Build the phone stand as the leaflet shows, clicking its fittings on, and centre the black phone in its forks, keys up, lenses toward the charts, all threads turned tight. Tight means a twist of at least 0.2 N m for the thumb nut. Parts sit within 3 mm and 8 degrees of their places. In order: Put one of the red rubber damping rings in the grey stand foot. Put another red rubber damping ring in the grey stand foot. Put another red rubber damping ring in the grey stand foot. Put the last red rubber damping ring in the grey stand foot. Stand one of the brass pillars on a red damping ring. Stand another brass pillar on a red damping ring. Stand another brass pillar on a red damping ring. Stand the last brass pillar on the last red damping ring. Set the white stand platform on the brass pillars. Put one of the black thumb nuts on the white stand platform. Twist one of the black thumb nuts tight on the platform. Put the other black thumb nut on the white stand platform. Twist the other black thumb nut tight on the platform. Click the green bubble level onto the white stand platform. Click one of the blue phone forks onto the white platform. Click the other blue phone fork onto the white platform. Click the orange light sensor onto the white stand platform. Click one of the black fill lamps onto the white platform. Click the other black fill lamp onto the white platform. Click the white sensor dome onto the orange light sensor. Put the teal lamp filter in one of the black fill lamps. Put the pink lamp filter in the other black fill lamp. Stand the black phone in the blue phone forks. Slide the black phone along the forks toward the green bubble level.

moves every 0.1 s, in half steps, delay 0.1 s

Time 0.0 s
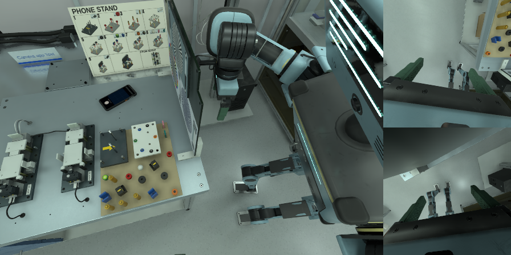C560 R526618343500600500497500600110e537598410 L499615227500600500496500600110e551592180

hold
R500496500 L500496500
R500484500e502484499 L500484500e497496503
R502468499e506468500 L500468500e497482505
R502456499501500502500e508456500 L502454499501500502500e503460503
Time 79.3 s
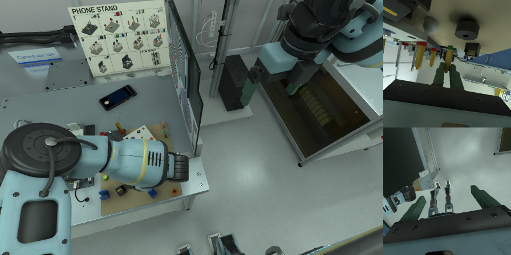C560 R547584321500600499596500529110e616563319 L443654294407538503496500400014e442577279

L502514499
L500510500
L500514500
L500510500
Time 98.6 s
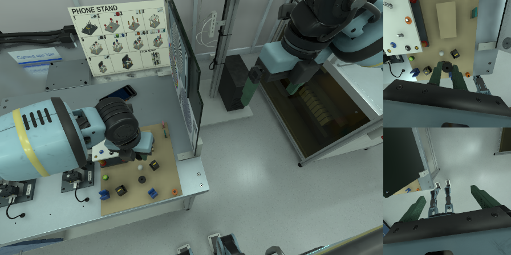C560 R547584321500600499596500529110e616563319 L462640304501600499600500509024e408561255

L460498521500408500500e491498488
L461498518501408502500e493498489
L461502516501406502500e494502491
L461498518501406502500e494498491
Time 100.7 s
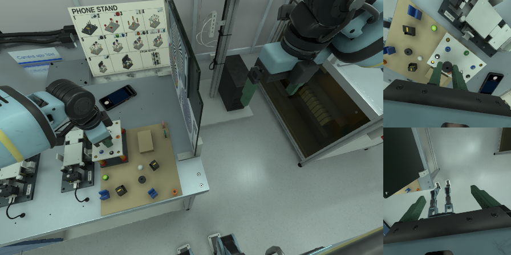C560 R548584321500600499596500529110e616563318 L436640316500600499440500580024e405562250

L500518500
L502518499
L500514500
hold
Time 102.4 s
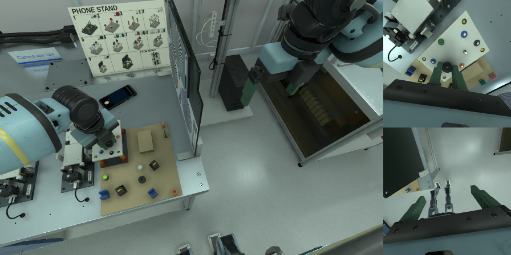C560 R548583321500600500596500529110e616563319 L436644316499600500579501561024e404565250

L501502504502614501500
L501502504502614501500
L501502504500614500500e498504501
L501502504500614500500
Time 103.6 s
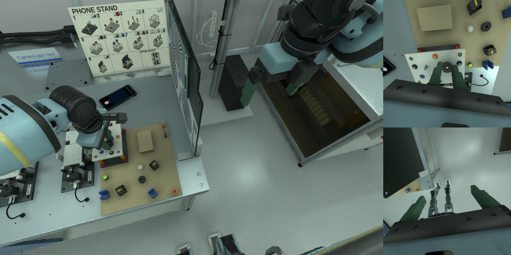C560 R547584321500600499596500529110e616563319 L436644316501600500472500404024e404568250

L504502501502614499500
L502502501502614499500e501502502
L502502501502614499500
L502502501502612499500
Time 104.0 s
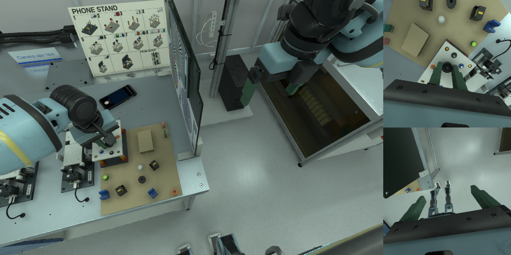C560 R547584321500600499596500529110e616563319 L436644316500600499410500456024e404568250

L502502501502600499500e499502498
L502500499500580500500
L502500499500546500500
hold
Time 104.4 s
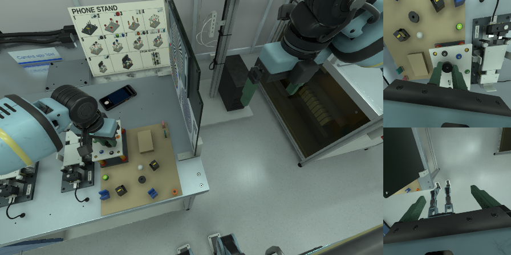C560 R547583321500600500596500529110e616563319 L436644316500600499402500521024e404569250

hold
hold
L502500499499500498515
L502500499499500498508
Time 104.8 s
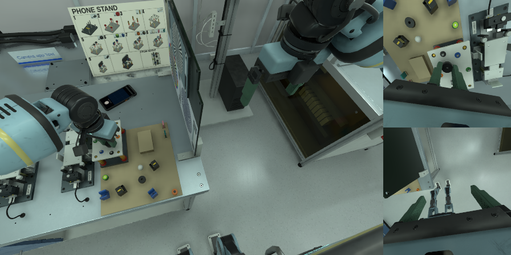C560 R547584322500600499596500529110e616563319 L436644316500600499403500523025e404569250

hold
L500502500500500500500
L498502501500484500500
L498500501500454500500
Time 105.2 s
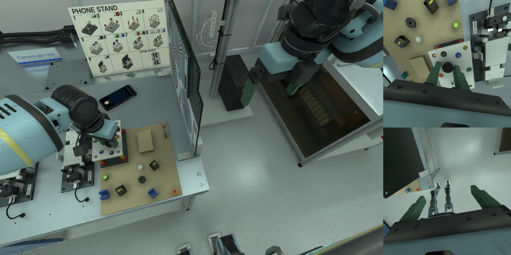C560 R548584321500600499596500529110e616563319 L437645316500600499402501519032e404569250

L500498500500424500500e500494500
L500500500500402500500
L501500502500390500500
L500500500499386498500e500496500
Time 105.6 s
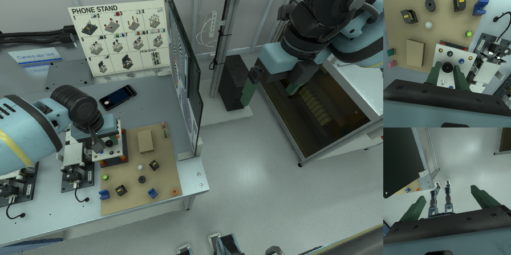C560 R548584321500600499596500529110e616563319 L436644317501600500412500453032e404569250

L500500500499386498500
L500500500500386500500
L500502500498386501500e502496501
L500500500498386499500
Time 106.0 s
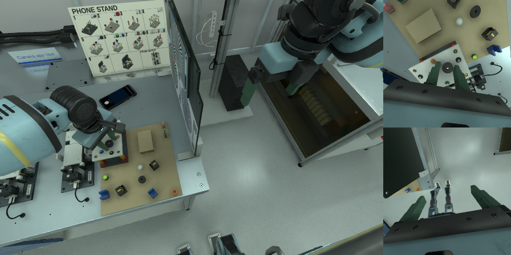C560 R547584321500600499596500529110e616563319 L436645316501600500477500403032e404568250

L501498502499386498500
L500502500500386500500e500494500
L500500500500386500500
L500498500500386500500
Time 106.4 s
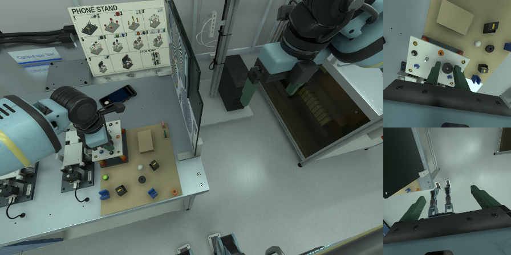C560 R547584322500600499596500529110e616563319 L436644317500600501557501418032e404567250

L500500500499386498500e501494502
L500500500499386498500
L500500500499386498500
L500498500500384500500e503494503
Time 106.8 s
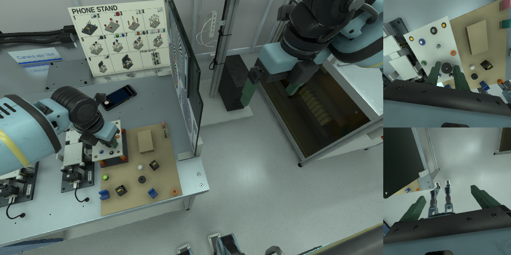C560 R548584322500600499596500529110e616563319 L436644317500600501599500489032e404566250

L499500498498386501500
L500500500499386498500
L500502500499386498500e502496501
L500500500500386500500
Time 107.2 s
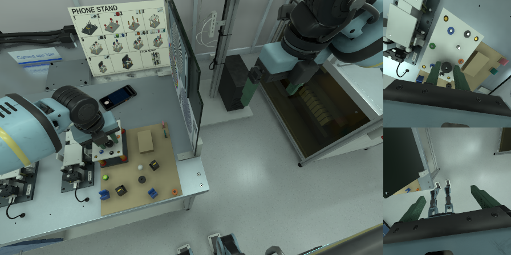C560 R547584321500600499596500529110e616563319 L436645316499600500574500567032e404565251

L500498500500386500500
L499502498499386498500e503496503
L498500501499386498500
L500498500500386500500
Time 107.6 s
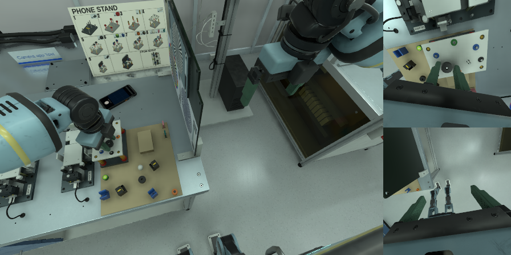C560 R547583321500600500596500529110e616563318 L436644317499600500499500600032e405564251

L502502499500394500500e503496503
L500500500500410500500
L500500500499436498486
L500500500499470498500
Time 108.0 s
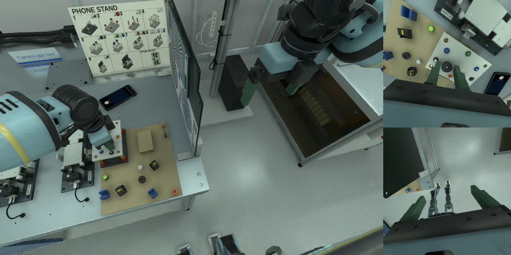C560 R548584321500600499596500529110e616563318 L436644316500600499438501578025e405564251

hold
L500500500
L500500500500518500492
L500500500500548500500e501496502
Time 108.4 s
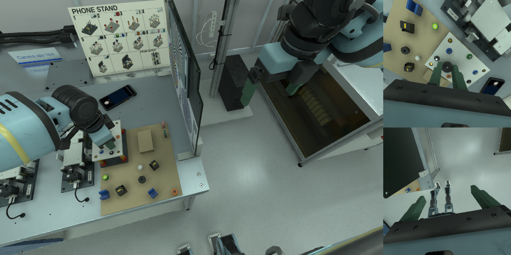C560 R548584321500600499596500529110e616563318 L436644316500600499439501579024e405564251

L500500500500576500500
L498500501501598502500
L498500501501610502500e499504498
L499500502502614501500
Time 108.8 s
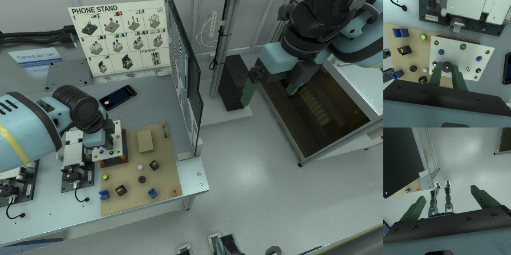C560 R548583321500600500596500529110e616563319 L436644316499600499502501600024e405565251

L499500502502614501500e500500500
L499500502502614501500
L499500504502616499500
L499500504502614499500e498504499
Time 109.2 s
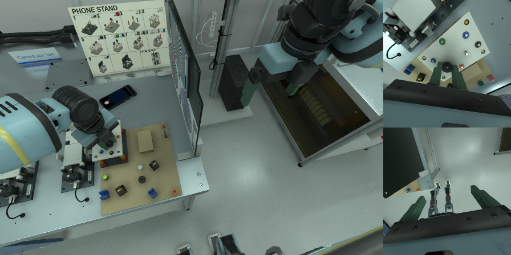C560 R548584321500600499596500529110e616563319 L436644316499600500576501565024e404566250

L499500504502614499500
L501500504502614499500
L501500504502616499500e499502498
L502500506502616499500
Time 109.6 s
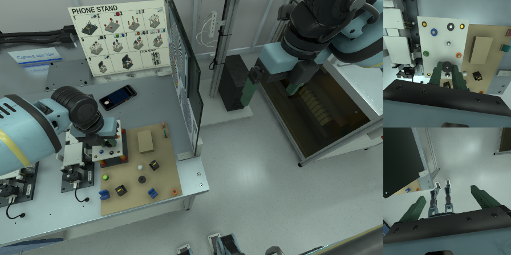C560 R547583321500600500596500529110e616563319 L436644316500600500599500485024e404566250

L502500506502614499500
L503500505504614499500e498502499
L503500505502614499500
L503500503502616499500
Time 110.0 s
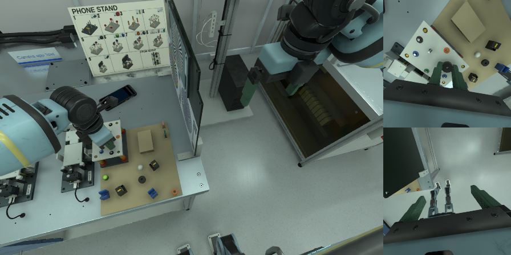C560 R547584321500600499596500529110e616563319 L436644316500600500555500416024e404567250

L503500503502616499500e500502500
L505500503502614499500
L505500503502614499500
L505500503502614499500e500502500
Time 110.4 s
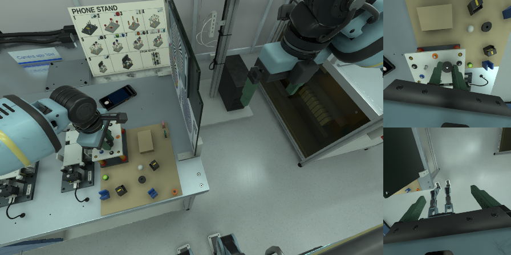C560 R547584321500600499596500529110e616563319 L436644316500600499473500404024e404568250

L504500501502614499500
L504500501502616499500e500500500
L504500501502616499500
L504500501502614499500
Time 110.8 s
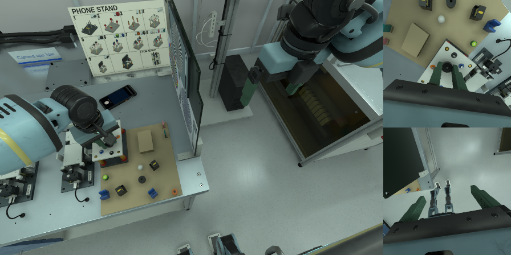C560 R547584322500600499596500529110e616563319 L436645317500600499410500457024e404568250

L502500499500606500500e500500500
L502500499500590500500
L502500499499562498500
L502500499499530498500
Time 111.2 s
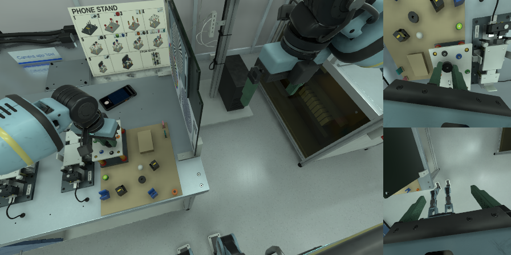C560 R548584322500600499596500529110e616563319 L436645317500600499402500520024e404569250

hold
hold
L502500499500500500515
L502500499500500500508
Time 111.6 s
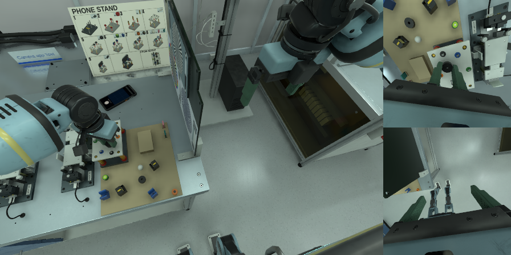C560 R547584321500600499596500529110e616563319 L436645316500600499403500524034e404569250

L500500500499494498500
L498500501499468498500
L498500501500438500500e499494498
L500500500500410500500
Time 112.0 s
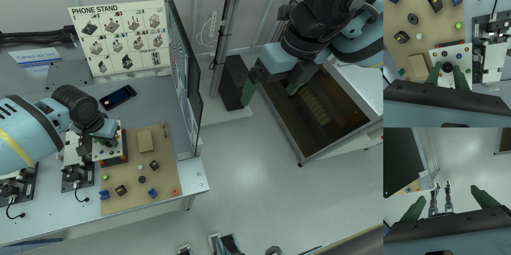C560 R547584321500600499596500529110e616563319 L436645317500600499400500501032e404569250

L502498499500394500500
L502500499499388498500e499496498
L500500500499386498500
L500500500500386500500
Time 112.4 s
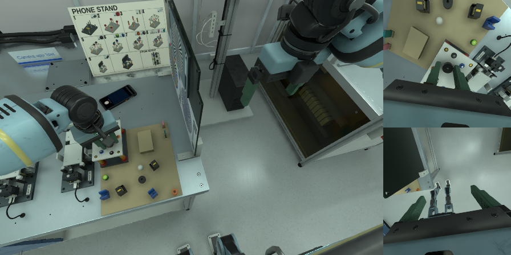C560 R547583321500600500596500529110e616563319 L437644317501600500430501428032e404568250

L500502500498386501500e500496500
L500500500499386498500
L501498502499386498500e500492500
L500498500500386500500
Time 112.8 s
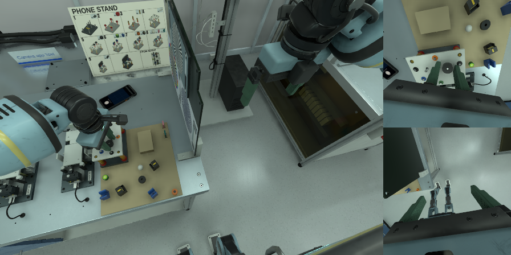C560 R548584322500600499596500529110e616563319 L437645317501600500508500400032e404567250

L500498500500386500500
L500500500499386498500e502496501
L498500501498386499500
L499498502498386499500
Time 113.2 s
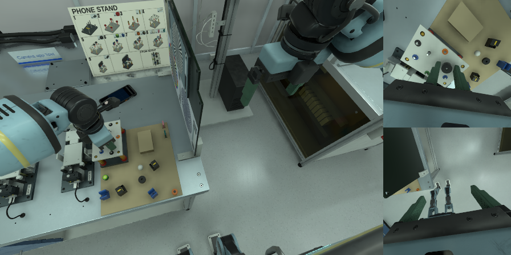C560 R547583321500600500596500529110e616563318 L436644317500600501580500440032e404566250

L499504498499386498500e501496502
L500500500500386500500
L500498500500386500500
L500498500500386500500e503496503
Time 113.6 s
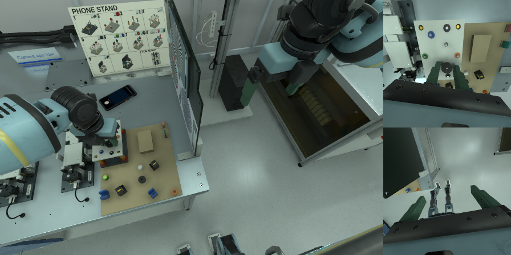C560 R548584321500600499596500529110e616563319 L436644317500600501598500520032e404566250

L500500500499386498500
L500500500499386498500e503494503
L499502498498386499500
L500498500500386500500
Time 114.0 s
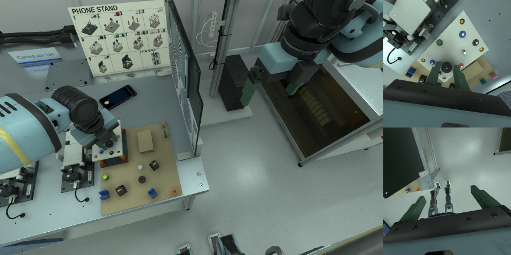C560 R547584321500600499596500529110e616563318 L436644317499600500550500587032e405565251

L500500500500386500500e503494503
L500500500500386500500
L500500500499388498500
L500500500499400498500e502494501
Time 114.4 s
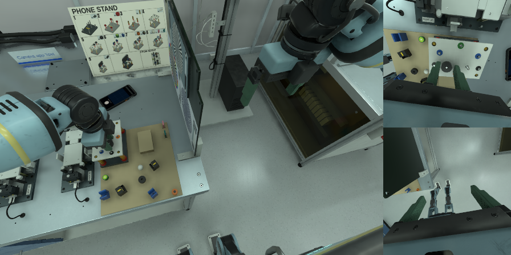C560 R548584321500600499596500529110e616563318 L436644317499600500468500595032e405564251

L500500500500422500486
L500498500500456500500
L501502498500484500500
L500500500
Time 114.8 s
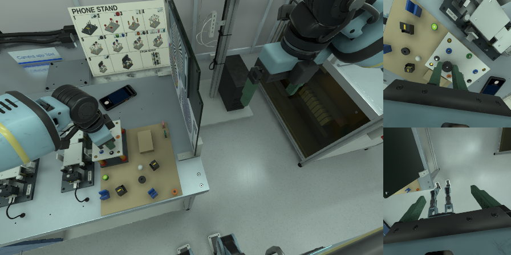C560 R548584321500600499596500529110e616563318 L436644316499600499436500576024e405563251

L500500500500506500500
L500500500500532500492
L500500500500562500500
L500500500500588500500e498502499
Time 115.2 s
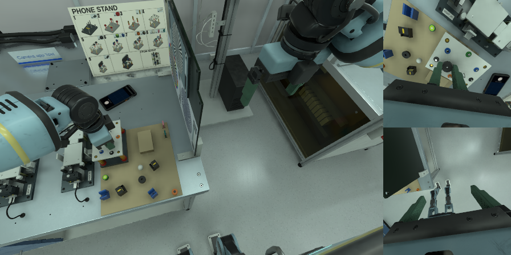C560 R548584321500600499596500529110e616563318 L436644316499600499455500589024e405564251

L498500501500606500500
L499500502501612502500e500502500
L499500502501614502500
L499500502501614502500e499502498
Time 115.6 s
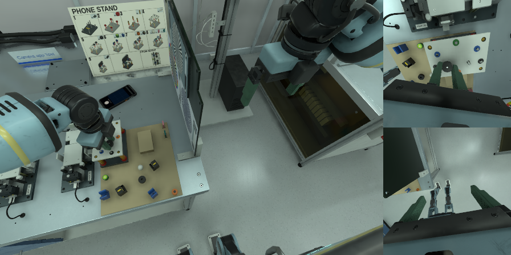C560 R548583321500600500596500529110e616563318 L436644316499600500534501594024e405565251

L499500502502614499500
L499500504502614501500e498502499
L499500504502614501500
L499500504502614501500e500502500
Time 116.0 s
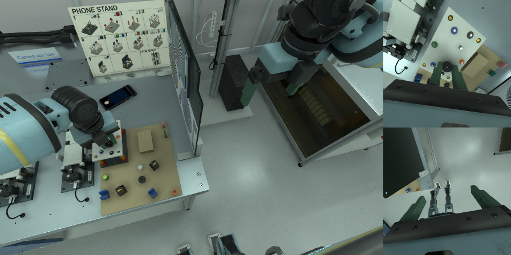C560 R548584321500600499596500529110e616563319 L436644316500600500593500537024e404566250

L501500504502614501500
L501500504502614501500
L502500506502614499500e501502502
L502500506502614499500
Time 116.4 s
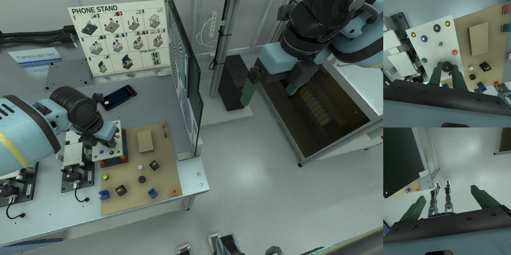C560 R547584321500600499596500529110e616563318 L436644316500600500590500455024e404566250

L503500505502614501500
L503500503502614501500e500502500
L503500503502616499500
L503500503502616499500e500502500
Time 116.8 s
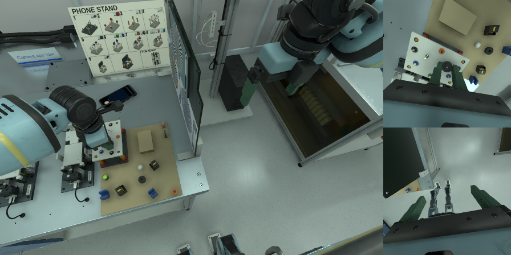C560 R547583321500600500596500529110e616563318 L436644316501600500525499403024e404567250

L505500503502614499500
L505500503502614499500e500502500
L504500501502614499500
L504500501502614499500e500500500
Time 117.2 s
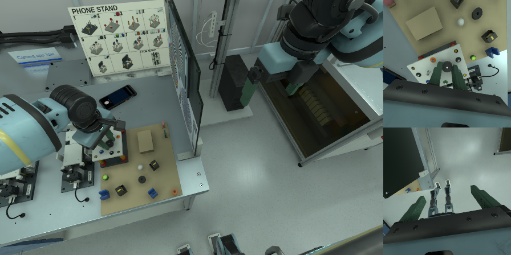C560 R547584322500600499596500529110e616563319 L436644316500600499444499417024e404568250

L504500501502614499500
L504500501501614498500
L502500499501612498500e500502500
L502500499501598498500
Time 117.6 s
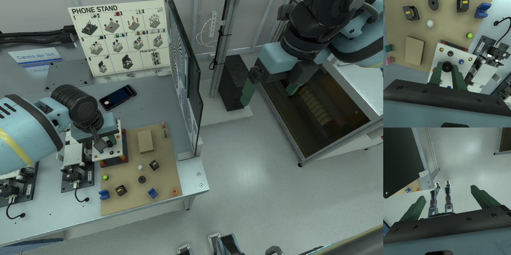C560 R547584321500600499596500529110e616563318 L436644317500600499401500486024e404568250

L502500499502578499500
L502500499500546500500
hold
hold
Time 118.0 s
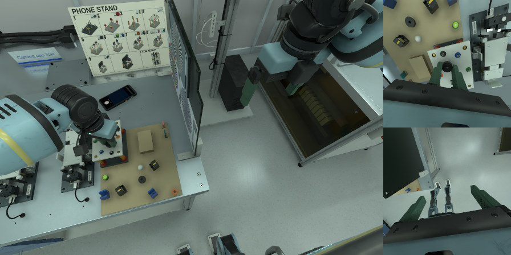C560 R547584321500600499596500529110e616563318 L436644317500600499403500523024e404569250

L502500499499500498500
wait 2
L502500499499500498514
L502500499499500498508
hold
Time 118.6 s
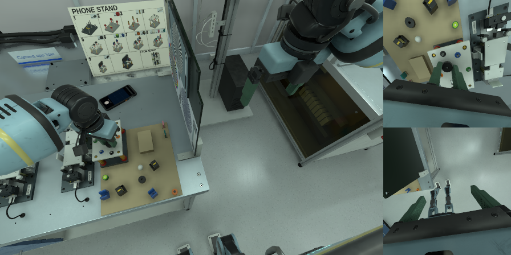C560 R547584321500600499596500529110e616563318 L437644316500600499403500524034e404569250

L498500501500500500500
L498500501500494500500
L500500500500468500500
L500500500500438500500e500494500
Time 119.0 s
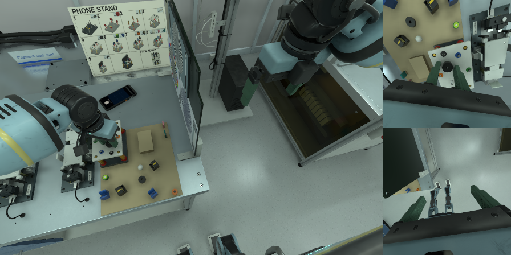C560 R547584321500600499596500529110e616563318 L436644317500600499401500514032e404569250

L500500500500412500500
L500500500500396500500e500494500
L500500500499388498500
L500500500499386498500
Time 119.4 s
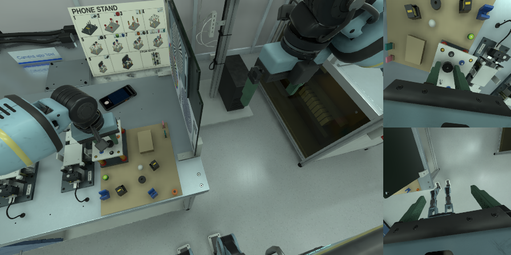C560 R548584321500600499596500529110e616563318 L436644317501600500417501444032e404568250

L500500500498386499500e500496500
L500500500498386501500
L501500502500386500500
L500500500500386500500e499494498
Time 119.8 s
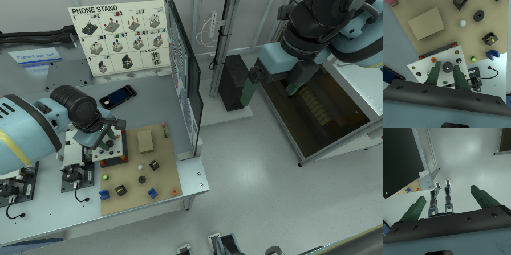C560 R548584322500600499596500529110e616563319 L436644317501600500487500401032e404568250

L500500500499386498500
L500500500499386498500e501492502
L500502500498384499500
L500498500500386500500
